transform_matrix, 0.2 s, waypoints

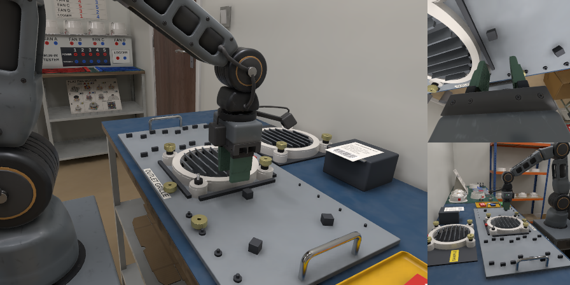R 411 -45 885, 0 0 -100, -10 -99 0, 41. Base. Camera 132 -475 1129, 45 82 -35, 88 -47 3
matrix: 0.995 -0.100 -0.002 0.411 -0.100 -0.995 0.001 -0.045 -0.002 -0.001 -1.000 0.885; gripper: 0.041
base: 0.000 0.000 0.000

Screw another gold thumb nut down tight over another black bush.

matrix: 0.975 0.221 -0.003 0.390 0.221 -0.975 0.000 -0.056 -0.002 -0.001 -1.000 0.884
